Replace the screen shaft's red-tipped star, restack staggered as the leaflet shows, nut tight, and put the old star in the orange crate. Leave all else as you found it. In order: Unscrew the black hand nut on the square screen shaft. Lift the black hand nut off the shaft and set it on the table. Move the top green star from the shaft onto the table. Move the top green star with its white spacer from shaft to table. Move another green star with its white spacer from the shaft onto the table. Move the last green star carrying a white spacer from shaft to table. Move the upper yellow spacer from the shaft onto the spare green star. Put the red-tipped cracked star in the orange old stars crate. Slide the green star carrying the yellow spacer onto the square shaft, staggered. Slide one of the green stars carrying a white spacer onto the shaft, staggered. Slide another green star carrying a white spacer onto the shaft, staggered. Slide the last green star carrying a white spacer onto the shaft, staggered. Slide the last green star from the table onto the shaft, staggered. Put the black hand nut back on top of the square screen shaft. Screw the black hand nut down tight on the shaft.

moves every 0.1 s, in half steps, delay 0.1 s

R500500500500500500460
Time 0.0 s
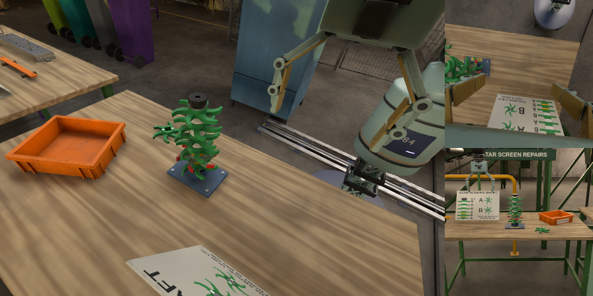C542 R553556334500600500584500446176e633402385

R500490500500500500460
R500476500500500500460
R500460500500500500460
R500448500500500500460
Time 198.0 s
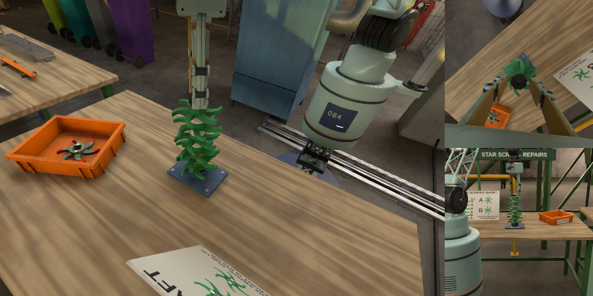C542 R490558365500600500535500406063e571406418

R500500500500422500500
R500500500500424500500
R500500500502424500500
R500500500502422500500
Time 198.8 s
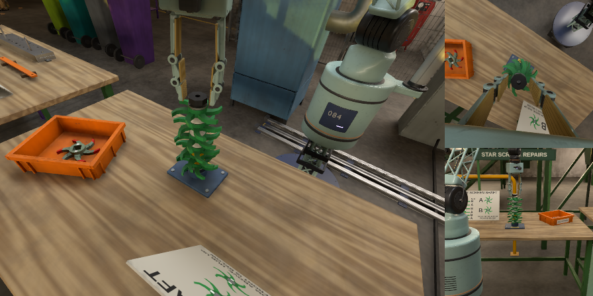C542 R490558365500600500600500500063e571406418

R500500500500424500500
R500500500500424500500
R500500500500422500500
R500500500500422500500
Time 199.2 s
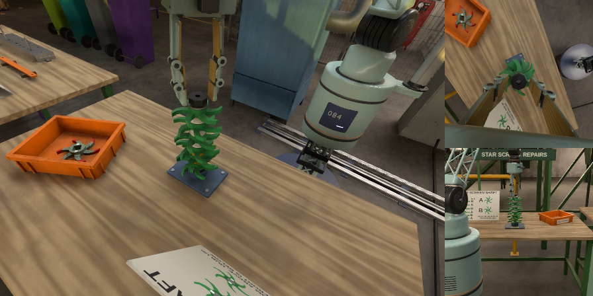C542 R490558365500600500583500556063e571406418

R500500500500422500500
R500500500500424500500
R500500500500424500500
R500500500500424500500
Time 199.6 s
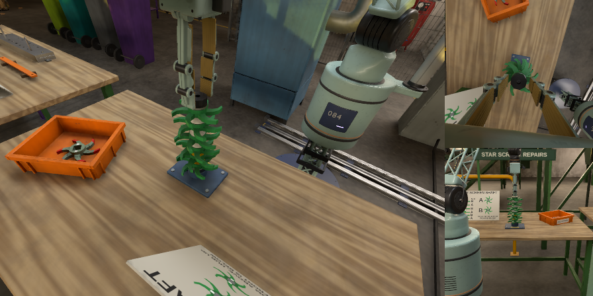C542 R490558365500600500536500593063e571406418

R500500500500422500500
R500500500500430500500
R500500500500460500500
hold
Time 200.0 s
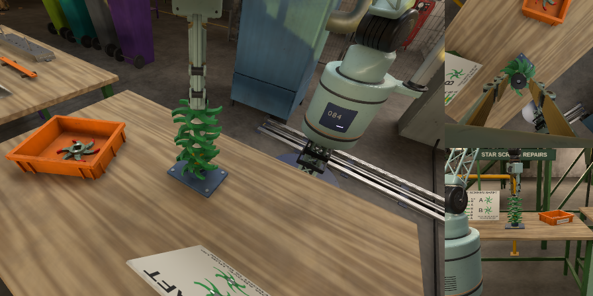C542 R490558365500600500482500598063e571406418

hold
hold
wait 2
R500502500
hold
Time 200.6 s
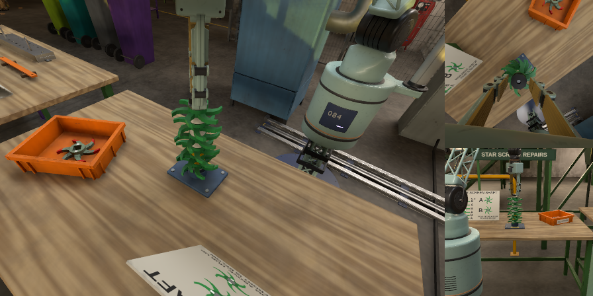C542 R490558365500600500481500598063e571406418

hold
hold
R500500500500500500463
hold
hold
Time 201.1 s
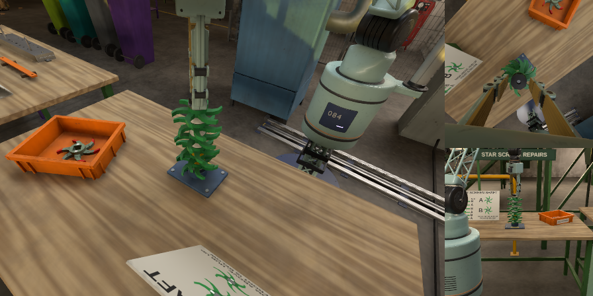C542 R490559365500600500481500598056e571406418

hold
hold
hold
R500500500500506500500
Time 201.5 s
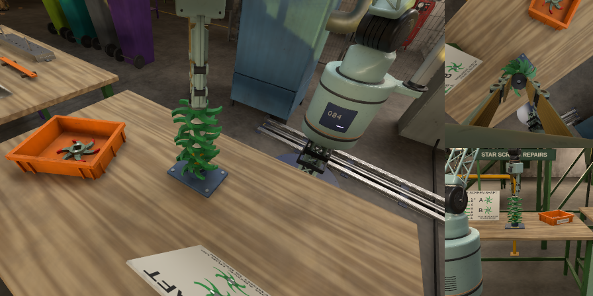C542 R490559365500600500481500598042e571406418

R500500500500536500500
R500500500500566500500
R500500500500576500500
R500500500500578500500
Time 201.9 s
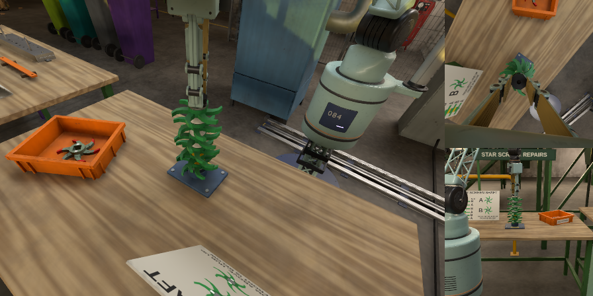C542 R490559365500600500523500597042e571406418

R500500502500578500500
R500500502500576500500
R500500502500576500500
R500500502500578500500
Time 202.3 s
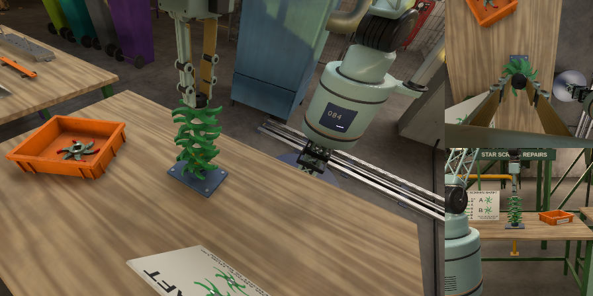C542 R490559365500600500574500567042e571406418

R500500502500578500500
R500500502500578500500
R500500502500578500500
R502500502500578500500
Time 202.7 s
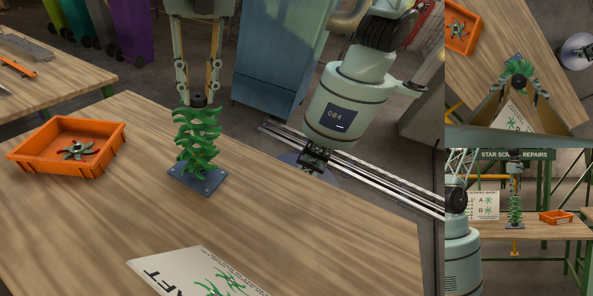C542 R490559365500600500599500513042e571406418

R502500502500578500500
R502500502500578500500
R502500502500576500500
R502500502500576500500
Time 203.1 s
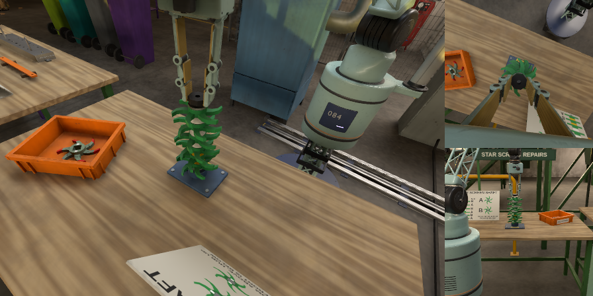C542 R490559365500600500589500454042e570406418

R502500502500576500500
R502500502500578500500
R502500502500578500500
R502500502500578500500
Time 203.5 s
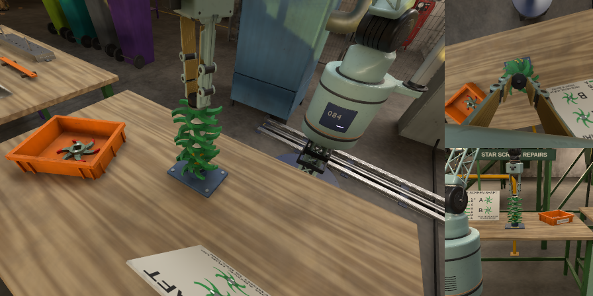C542 R490559365500600500547500412042e570406418

R502500502500576500500
R502500502500576500500
R502500500500578500500
R502500500500578500500
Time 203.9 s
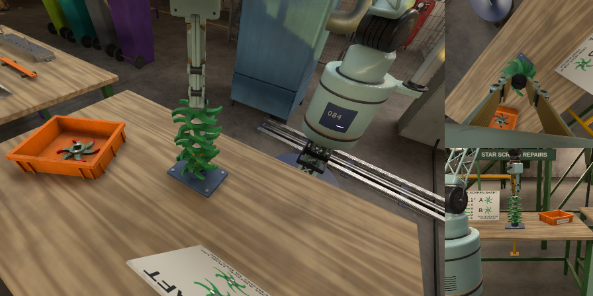C542 R490559365500600500489500401042e570406418

R502500500500578500500
R502500500500578500500
R502500500500578500500
R502500500500576500500
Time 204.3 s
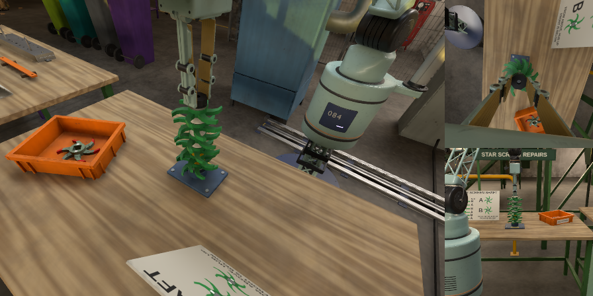C542 R490559365500600500434500425042e570406418

R502500500500576500500
R502500500500578500500
R502500500500578500500
R502500500500578500500
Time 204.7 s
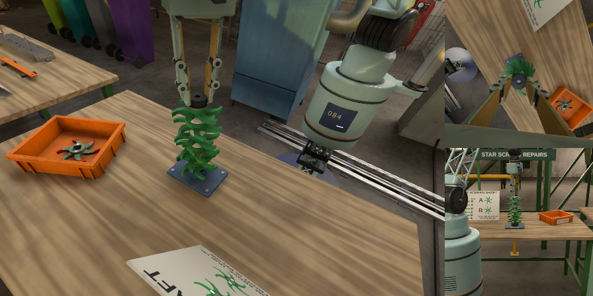C542 R490559365500600500403500475042e571406418

R502500500500576500500
R502500500500578500500
R502500500500578500500
R500500500500576500500
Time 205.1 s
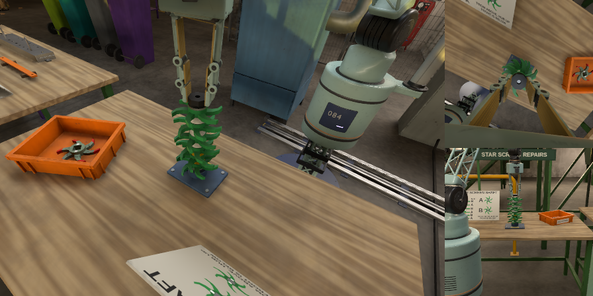C542 R490559365500600500406500535042e571406418

R500500500500552500500
R500500500500520500500
hold
hold
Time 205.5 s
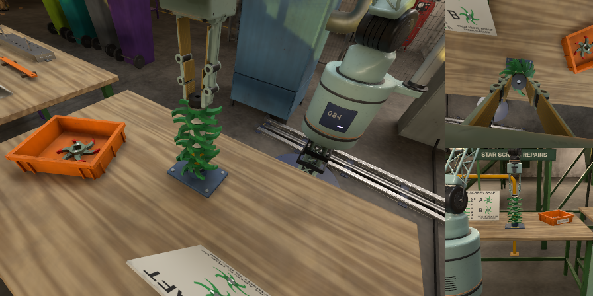C542 R490559365500600500417500556042e571406418

R500500500500500500521
hold
hold
hold
hold
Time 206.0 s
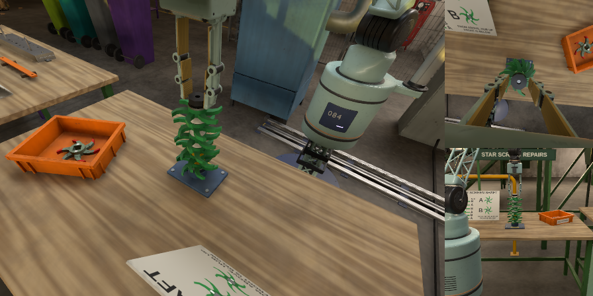C542 R490559365500600500417500556063e571406418

hold
R500500500500490500500
R500500500500460500500
R500500500500434500500
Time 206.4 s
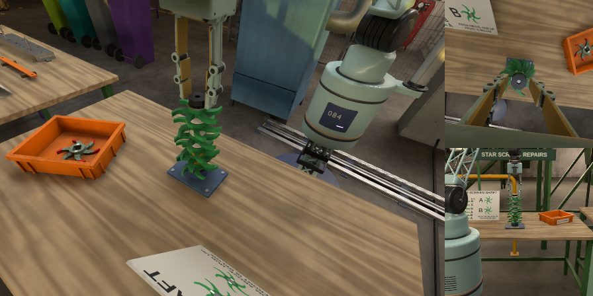C542 R490559365500600500410500544063e571406418

R500500500500424500500
R500500500500422500500
R500500500500422500500
R500500500500422500500
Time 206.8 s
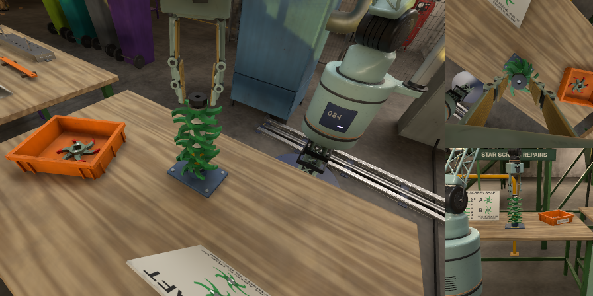C542 R490559365500600500401500486063e571406418

R500500500500422500500
R500500500500422500500
R500500500500424500500
R500500500500424500500
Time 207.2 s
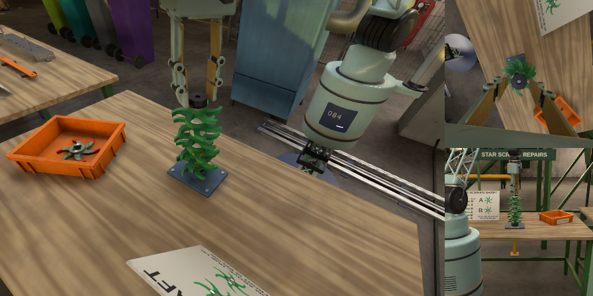C542 R490559365500600500427500432063e571406418

R500500500500424500500
R500500500502422500500
R500500500502422500500
R500500500500424500500
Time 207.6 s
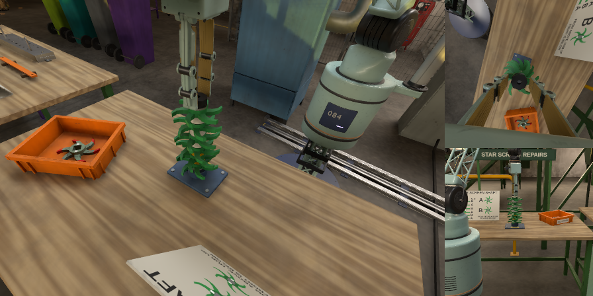C542 R490559365500600500479500402063e571406417

R500500502500424500500
R500500500500424500500
R500500498500424500500
R500500500500422500500
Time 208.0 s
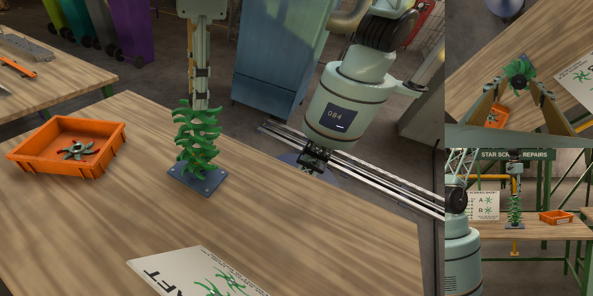C542 R490559365500600500538500407063e571406418

R500500500500422500500
R500500500500424500500
R500500500500424500500
R500500500500422500500
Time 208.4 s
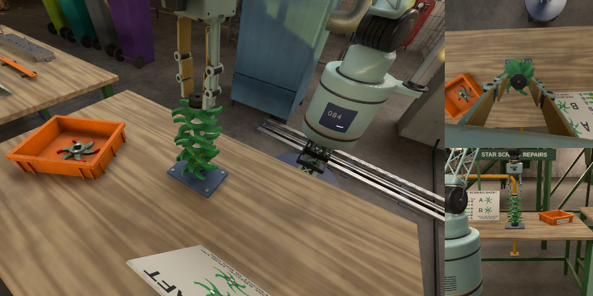C542 R490559365500600500584500445063e571406418

R500500500500422500500
R500500500500424500500
R500500500500424500500
R500500500500422500500
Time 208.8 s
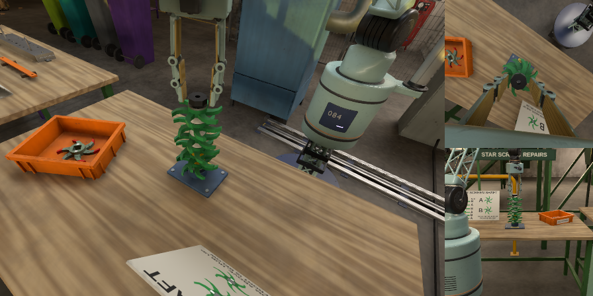C542 R490559365500600500600500502063e571406418

R500500500500422500500
R500500500500424500500
R500500500500424500500
R500500500500422500500
